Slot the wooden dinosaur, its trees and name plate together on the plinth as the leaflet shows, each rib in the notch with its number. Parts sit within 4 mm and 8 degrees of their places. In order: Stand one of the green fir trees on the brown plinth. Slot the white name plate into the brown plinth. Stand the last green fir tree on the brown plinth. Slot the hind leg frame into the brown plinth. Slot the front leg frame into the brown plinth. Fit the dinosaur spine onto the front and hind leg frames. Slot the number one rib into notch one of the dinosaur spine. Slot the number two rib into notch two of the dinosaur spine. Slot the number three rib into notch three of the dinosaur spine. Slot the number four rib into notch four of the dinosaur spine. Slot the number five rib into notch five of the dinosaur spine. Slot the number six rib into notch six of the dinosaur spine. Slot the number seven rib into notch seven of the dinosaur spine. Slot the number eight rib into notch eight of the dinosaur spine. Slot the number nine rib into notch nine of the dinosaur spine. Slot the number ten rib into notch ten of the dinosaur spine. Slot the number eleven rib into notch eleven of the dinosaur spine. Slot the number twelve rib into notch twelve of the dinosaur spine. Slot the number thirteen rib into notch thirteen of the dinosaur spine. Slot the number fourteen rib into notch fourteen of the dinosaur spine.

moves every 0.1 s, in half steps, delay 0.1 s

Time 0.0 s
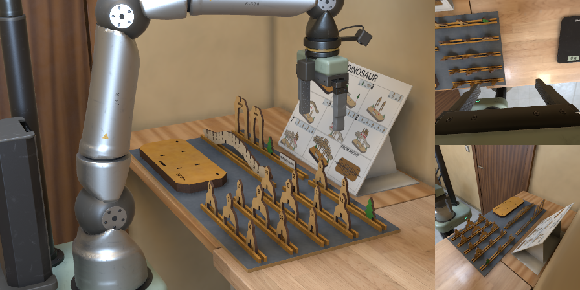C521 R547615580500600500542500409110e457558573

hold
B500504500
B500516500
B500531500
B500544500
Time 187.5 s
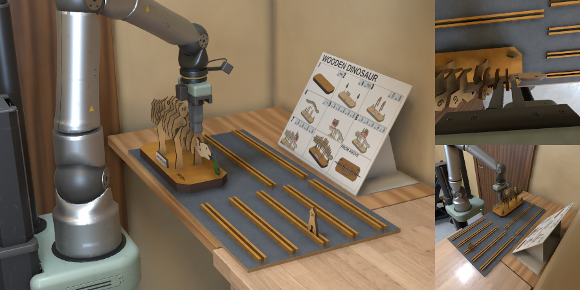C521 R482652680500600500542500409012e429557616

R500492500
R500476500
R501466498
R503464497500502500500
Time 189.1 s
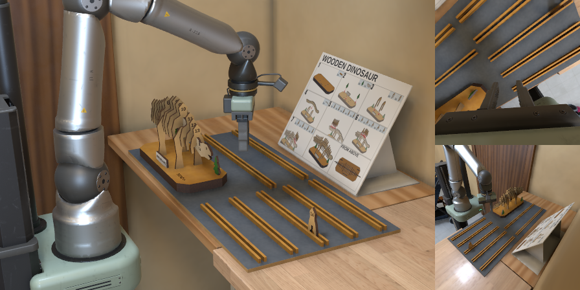C521 R515653640499600501484501401034e436559621

R569532414498536499500
R571532416498536499500
R569530417498534499500
R571530418498534499500
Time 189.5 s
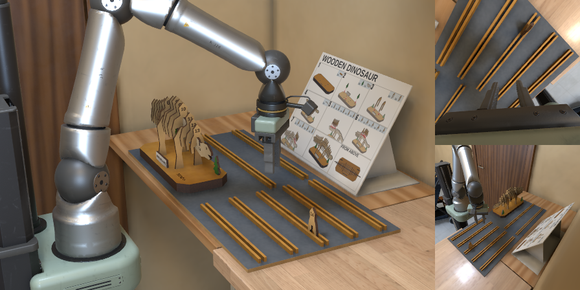C521 R530660622499600500458500409034e451564632

R565530422500534500500
R558530431501530498500
R545526446500522497500e559534510
R530520465498514499500e540526508
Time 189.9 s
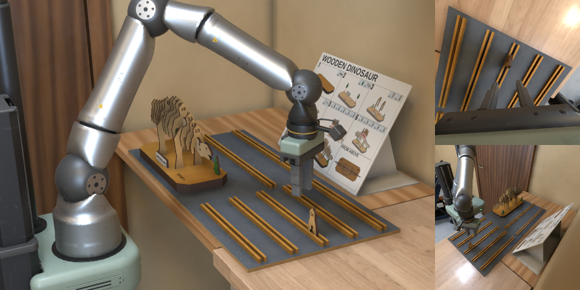C521 R543665607499600500440500420034e464571634

R517514483498508499500
hold
hold
R499500502500500500500
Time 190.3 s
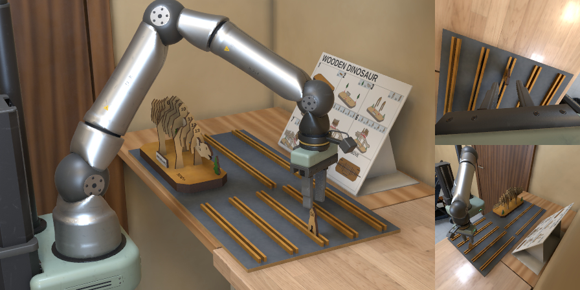C521 R547669602500600500434500425034e470574635

hold
R500500500
R500502500500502500500
R500514500500516500500
R500526500500530500500
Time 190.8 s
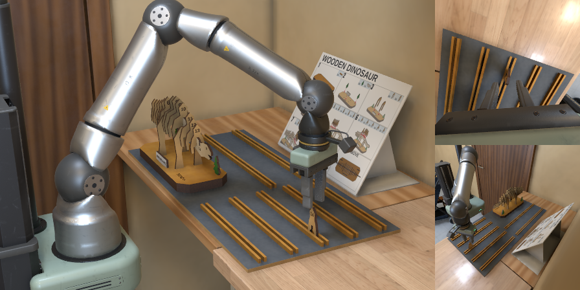C521 R547669602500600500434500425034e470574635

R500528500500536500500
R500524500500538500500
R499518502500536500500
R499510502500532500500
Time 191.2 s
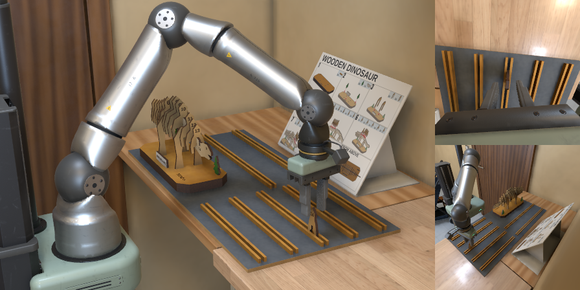C521 R547675602500600500415500447034e473578639

R500504500500520500500
hold
hold
R500498500498500499484
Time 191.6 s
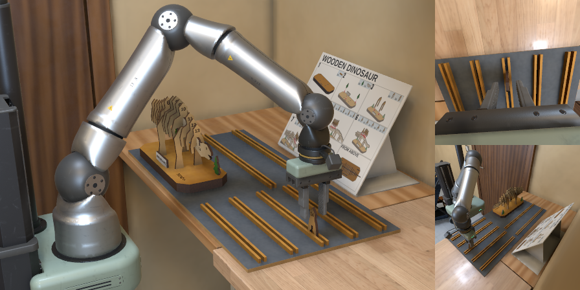C521 R547676603500600500409500458034e474579640

hold
R500500500500500500500
hold
hold
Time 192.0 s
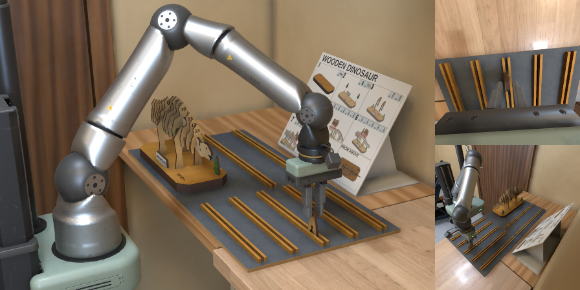C521 R547676603500600499409500458018e474578640

R500500500500500500482
hold
hold
hold
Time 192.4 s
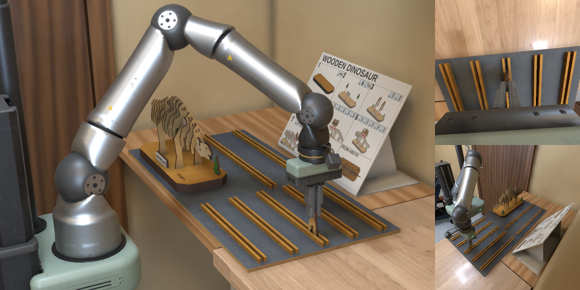C521 R547676602500600499409500458005e474578640

R500496500
R500480500
R499464502
R497456510500496500500
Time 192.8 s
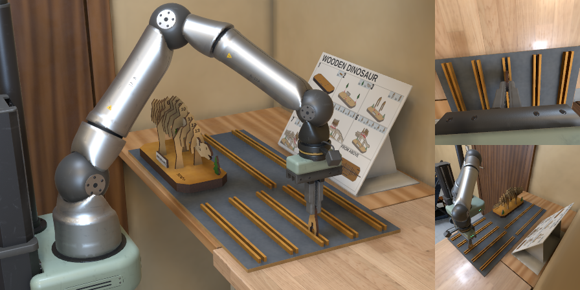C521 R547671603501600499409500458005e472577640

R496454523500490500500
R497454544500482500500e470484508
R493456562500476500500e464484512
R486458577500468500500e457480508
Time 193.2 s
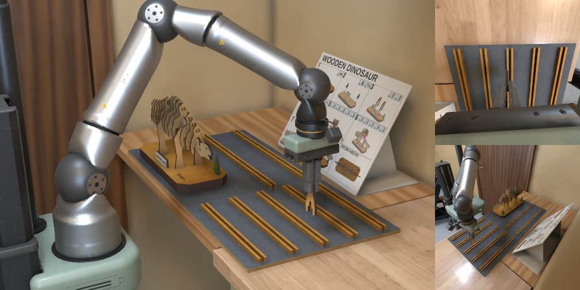C521 R546663610501600500414500449005e467574640

R479458584502464501500
R478458586500464500500
R475460580500464500500
R469462578500462500500
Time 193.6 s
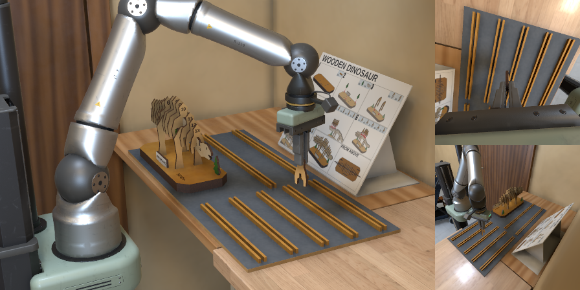C521 R541652630501600500433500426005e454568641

R466464575502462501500
R461466572500462503500
R458466566499464502500
R455468564500464500500
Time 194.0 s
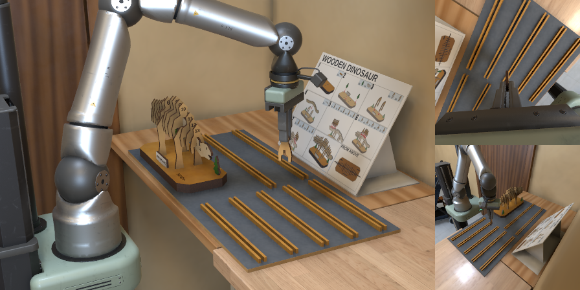C521 R534645644500600500454500411005e447565638

R449472561500462500500
R445476556500462500500
R441478555502462501500
R438482550502464501500
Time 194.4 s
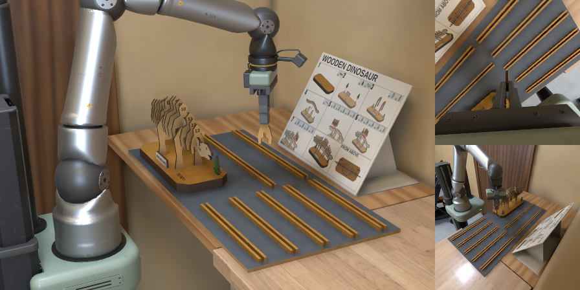C521 R520639658501600500484500401005e437560629

R435486547500464500500
R430492543500462500500
R425498539500462500500
R421504535499464502500
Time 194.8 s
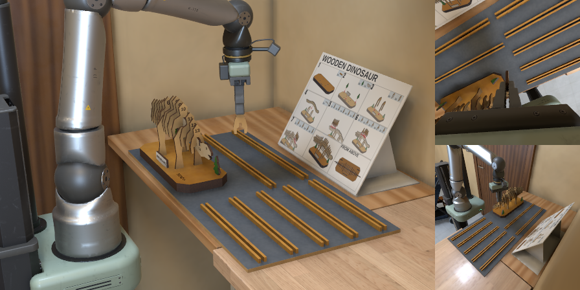C521 R507637667501600500509500400005e432558622

R419510534500464503500
R423518530502466501500
R432522522500472500500
R450526513500480500500
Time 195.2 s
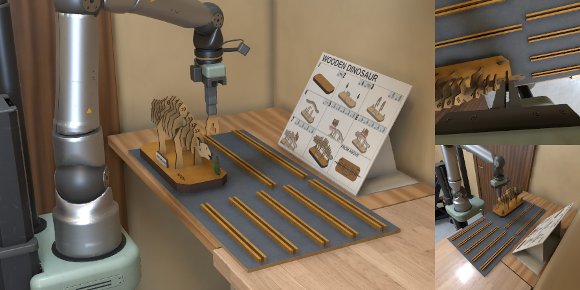C521 R489640674501600500537500407005e429557610

R470526508499488502500
R487514503
R496504502
R500500500
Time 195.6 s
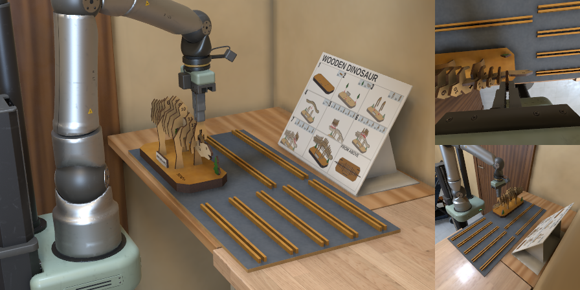C521 R484644675500600500542500409005e429557610

hold
hold
hold
R501500498
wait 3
R500506500
R498514499
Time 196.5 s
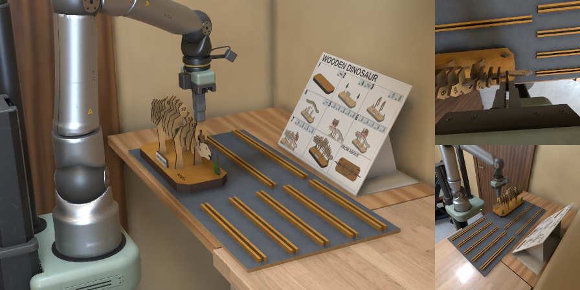C521 R485644675500600500542500409005e429557610

R498524499
R500528500
R502528501
R500524500
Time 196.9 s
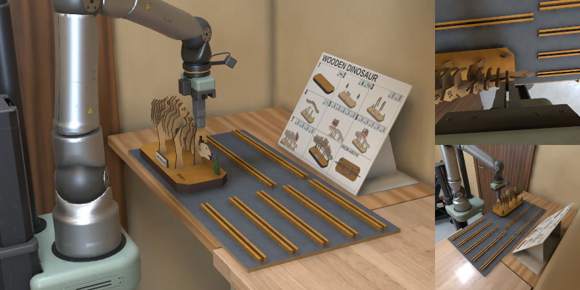C521 R484648675500600500542500409005e429557612

R498520499
R500516500
R500514500
R500514500
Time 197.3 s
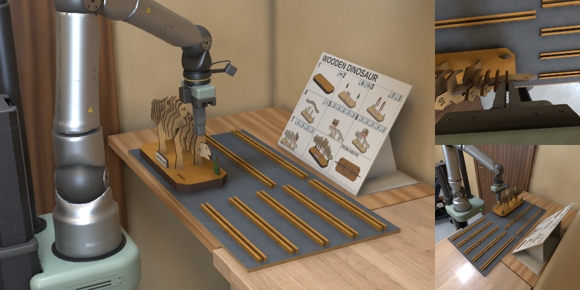C521 R484653675500600500542500409005e429557614

hold
hold
R500500500
hold
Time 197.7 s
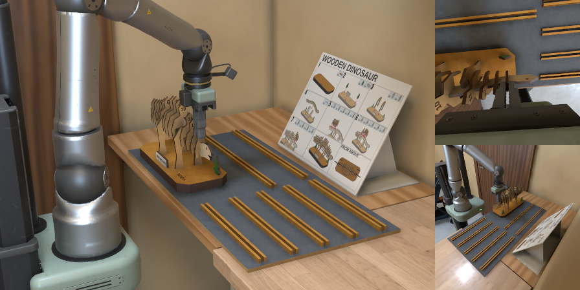C521 R484655675500600500542500409005e429557615

hold
hold
R500500500500500500510
R500500500500500500508
hold
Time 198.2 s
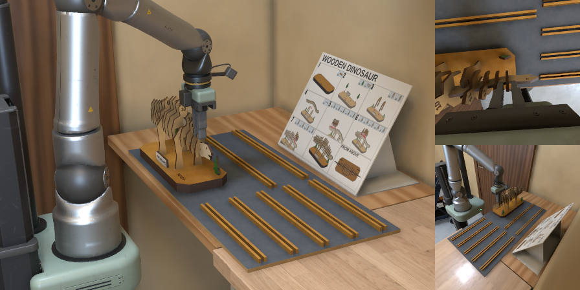C521 R484655675500600500542500409015e429557615

hold
R500488500
R500464500
R500442500
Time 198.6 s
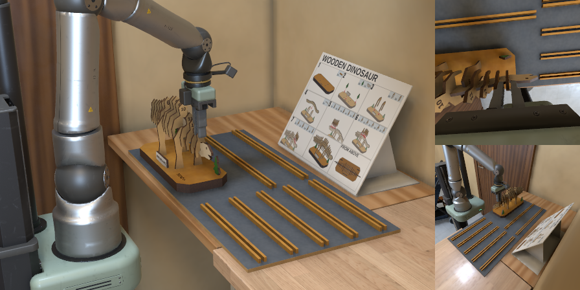C521 R484653675500600500542500409013e429557614

R500426500
R498418499500500500540e502500463
R497416497500500500540e504502464
R494424498500500500540e503502471
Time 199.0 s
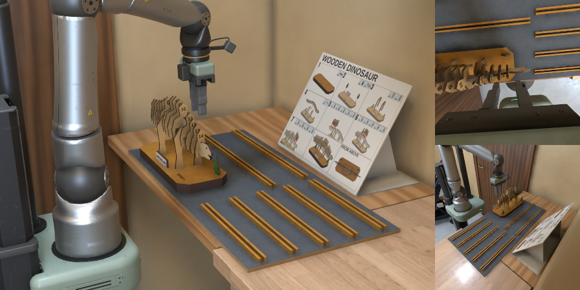C521 R484636675501600500542500409045e429557607

R491436495500500500540
R491454495500500500540
R494472498
R497486500
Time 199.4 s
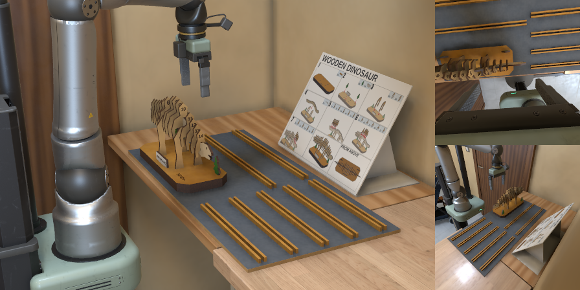C521 R483624674501600500542500409110e429557601

hold
hold
R500500500
hold
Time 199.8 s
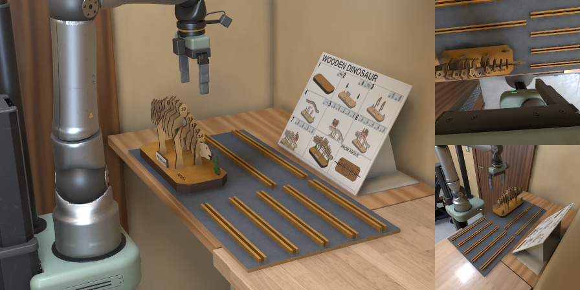C521 R482622674501600500542500409110e429557601

hold
hold
hold
hold
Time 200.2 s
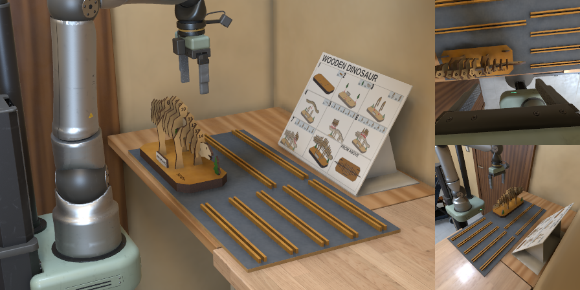C521 R482622674501600500542500409110e429557601

hold
hold
hold
hold
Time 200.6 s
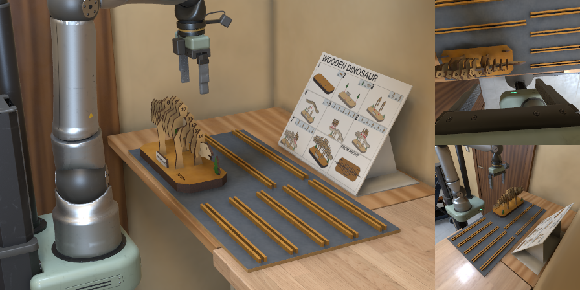C521 R482622674501600500542500409110e429557601

done
